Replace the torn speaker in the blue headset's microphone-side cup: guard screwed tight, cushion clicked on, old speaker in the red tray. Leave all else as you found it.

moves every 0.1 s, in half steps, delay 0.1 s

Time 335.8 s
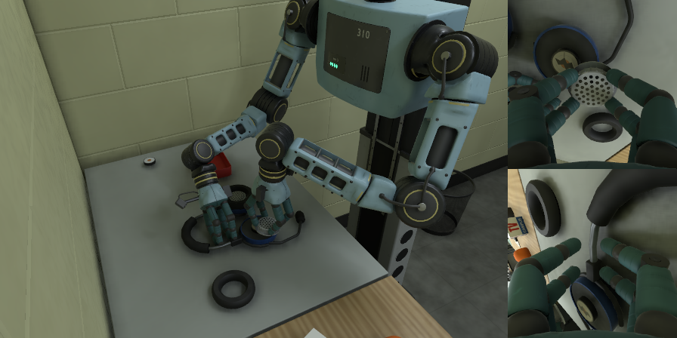C535 R479669424530571436469571564023t519480631i519519630m481518630r481478631e511626519 L509657419489599497576507435028t519522630i519477631m481477631r481523631e585623395

R492454521512500507500m500503501 L561494425486534523500i502525490m502525490r502475490
R495452518524500512500m500502501 L562494427485534521500i502525490m502525490r502475490
R498454513534500517500i500501500 L554496436487528519500i502525490m502525490r502475490
R498456509539500518500 L542496450489522514500i502525490m502525490r502475490
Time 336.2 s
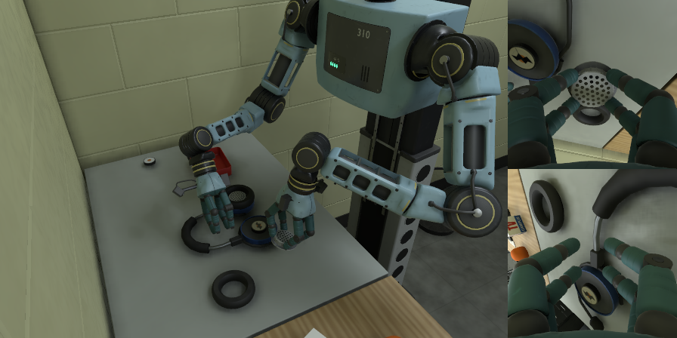C535 R478662427526579445465561571025t519479631i519520631m481521631r481479631e508625520 L519656406475597493560510421028t519522630i519478631m481478631r481523631e603618384

R498462507536500516500 L526498469492514509500i502525490m502525490r502475490
R498470507529500514500 L512498486i502525490m502525490r502475490
R498480507519500509500 Li502525490m502525490r502475490
R499488504510500505500 Li502525490m502525490r502475490
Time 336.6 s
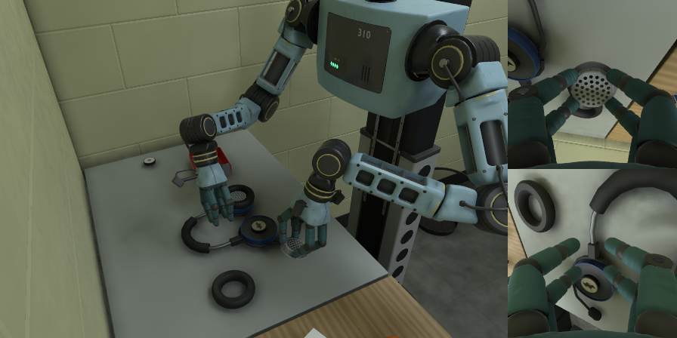C535 R477657429519590460461544581025t519479631i519521631m481521631r481479631e503622516 L522656402471595492555510417028t519522630i519478631m481478631r481523631e609614381

Li502525490m502525490r502475490
Li502525490m502525490r502475490
Li502525490m502525490r502475490
Li502525490m502525490r502475490
Li502525490m502525490r502475490
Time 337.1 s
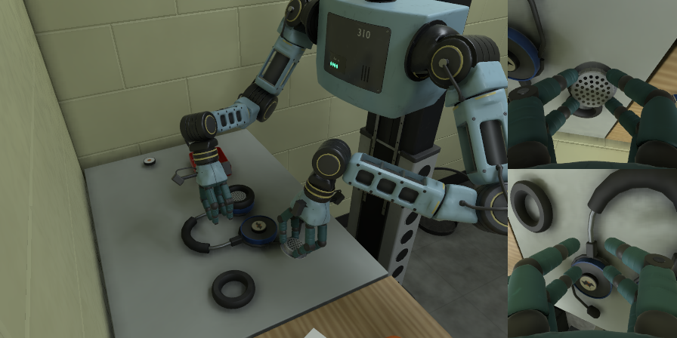C535 R477656429518591462461542582025t519479631i519521631m481521631r481479631e503622516 L522656402471595491555509417028t519522630i519478631m481478631r481523631e609614381

Li502525490m502525490r502475490
R503500503 Li502525490m502525490r502475490
R505500503 L501500504i502525490m502525490r502475490
Li502525490m502525490r502475490
Li502525490m502525490r502475490
Li502525490m502525490r502475490
Li502525490m502525490r502475490
Lt499486496i502525490m502525490r502475490
Rt500493500i500506500m500506500r500493500 Li502525490m502525490r502475490
R509500503503496503500t500492500i500508500m500508500r500492500 Li502525490m502525490r502475490
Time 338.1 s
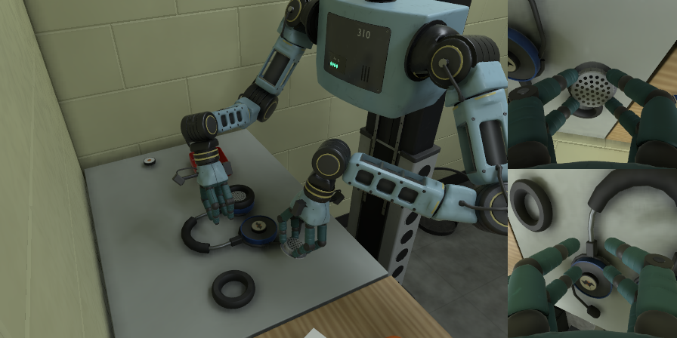C535 R478656429518591462461542582026t519479631i519521631m481521631r481479631e503622516 L522656402471595491555509417028t519522630i519478631m481478631r481523631e609614381

R522500504508492506500t500493500 Li502525489m502525489r502474489
R541500505514486512500 Li502525489m502525489r502474489
R557502504520480519500 Li502525490m502525490r502475490
R570504504525476522500 Lt499485495i502525490m502525490r502474489
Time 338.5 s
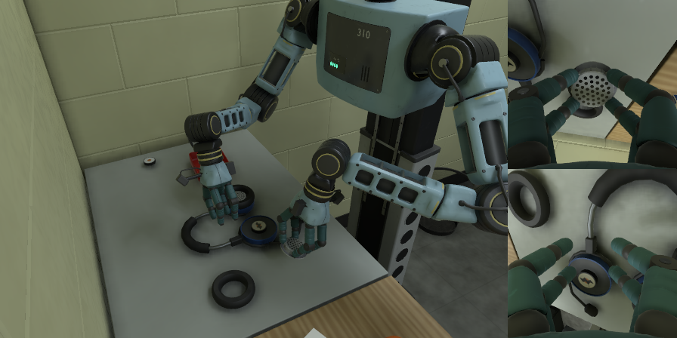C535 R482657429515593468455536582041t519471631i519528631m481528631r481472631e504622515 L522656402471595491555509417028t519522630i519478630m481478630r481523631e609614381

R575504505529472521500 Li502525490m502525490r502474489
R577504506531472520500 Li502525490m502525490r502474489
R573506506530472518500 Li502525490m502525490r502474489
R562520505528470517500 Li502525490m502525490r502474489
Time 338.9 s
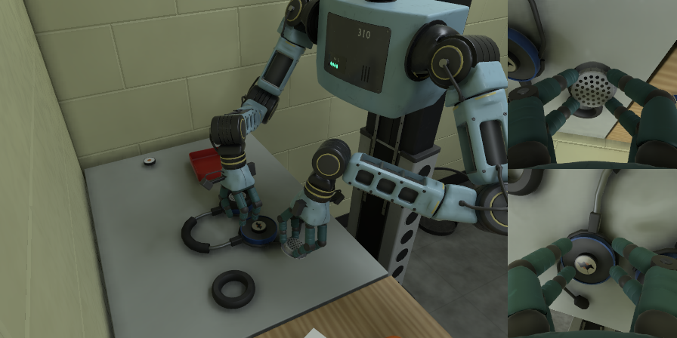C535 R494658430507599486439515577042t519471631i519529631m481529631r481471631e505622510 L522656402471595491555509417028t519522630i519478631m481478630r481523631e609614381

R545536505525470513500 Li502525490m502525490r502474489
R526544505515472510500 Li502525490m502525490r502474489
R511544503507476504500 Li502525490m503525490r502474489
R505534503502484501500 Li503525490m503525490r503474489
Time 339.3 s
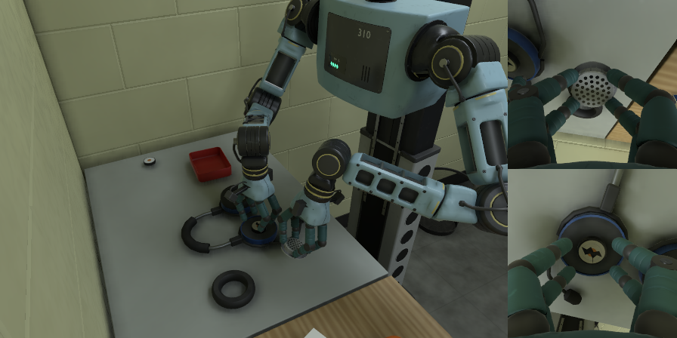C535 R501664431500600499426500567042t519471631i519529631m481529631r481471631e506621507 L522656402471595492555509417028t519522630i519478631m481478630r481523631e609614381

R501522504 Li503525490m503525490r503474489
Li503525490m503525490r503474489
R501504502 Li503525490m503525490r503474489
Li503525490m503525490r503474489
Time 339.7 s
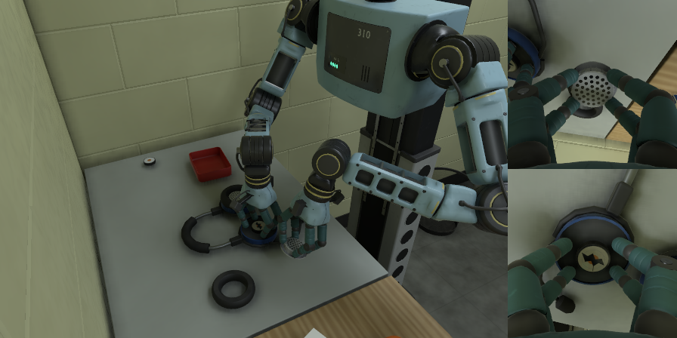C535 R501667431500600500422500563042t519471631i519529631m481529631r481471631e506621507 L522656402471595491555509417028t519522630i519478631m481478630r481523631e609614381

Li503525490m503525490r503474489
Li503525490m503525490r503474489
Li503525489m503525490r503474489
R501502502t500504500i500495500m500495500r500504500 Li503525489m503525490r503474489
R499500502 Li503525490m503525490r503474489
Rt500504500 Li503525490m503525490r503474489
Rt500504500i500495500m500495500r500504500 Li503525490m503525490r503474489
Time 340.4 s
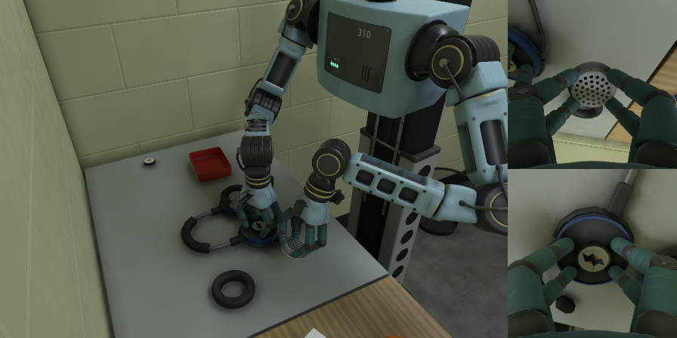C535 R501667431500600500422500563037t519474631i519527631m481527631r481474631e506621507 L522656402471595491555509417028t519522630i519478630m481478630r481523631e609614381

Rt500504500i500495500m500495500r500504500 Li503525489m503525490r503474489
Rt500504500i500495500m500495500 Li503525489m503525490r503474489
Rt500504500i500495500m500495500r500504500 Li503525490m503524490r503474489
Rt500504500i500495500m500495500r500504500 Li503525490m503524490r503474489
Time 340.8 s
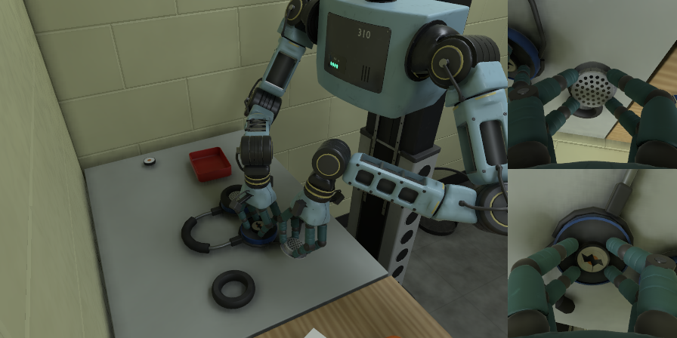C535 R501667431500600500422500563027t519479631i519521631m481521631r481478631e506621507 L522656402471595491555509417028t519522630i519478630m481478630r481523631e609614381

Rt500504500i500495500m500495500 Li503525490m503525490r503474489
Rt500504500i500495500m500499500r500504500 Li503525489m503525490r503474489
Rt500501500i500498499m500497499r500501500 Li503525489m503525490r503474489
Rt500503498i500493497m500492497r500506498 Li503525490m503524490r503474489
Rt500504498i500492497m500490497r500508497 Li503525490m503524490r503474489
